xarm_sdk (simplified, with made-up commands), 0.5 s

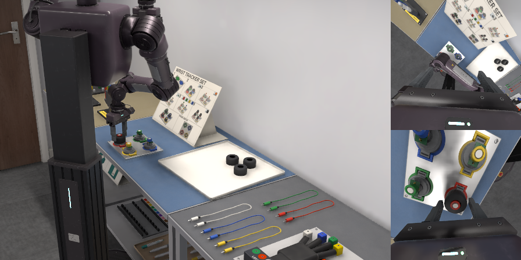R 352 69 49, 0 1 -100, -97 24 0, 62. L 440 -48 501, 0 0 -100, 0 -100 0, 110. Base. Camera -1547 -992 971, 87 32 -38, 34 -94 0
right.set_servo_cartesian([352.2, 69.3, 48.8, -179.9, 0.3, -103.6])
right.set_gripper_position(480)
left.set_servo_cartesian([439.5, -48.4, 501.4, -179.9, 0.1, 0.0])
left.set_gripper_position(850)
base.move(0.0, 0.0, 0.0)

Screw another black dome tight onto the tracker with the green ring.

right.set_servo_cartesian([351.8, 69.6, 52.5, -180.0, 0.3, -47.7])
left.set_servo_cartesian([439.8, -48.4, 501.3, -180.0, 0.1, 0.0])
base.move(0.1, 0.1, 0.0)
